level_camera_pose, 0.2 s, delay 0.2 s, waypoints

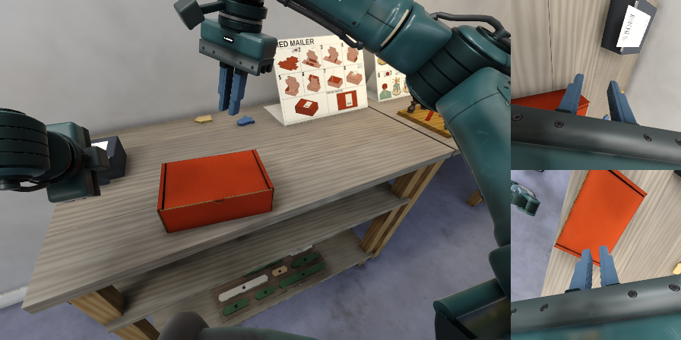R -47 163 376, -20 98 0, -83 -17 53, 12. L -301 271 322, -24 71 67, -23 -71 67, 35. Base. Camera 408, 0 64 77, 100 0 0
R488541344480598500417483553012 L425568331476571567477429567035 B500500500

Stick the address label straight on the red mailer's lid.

R499550353495600495451502587000 L404573338470557577479418553036
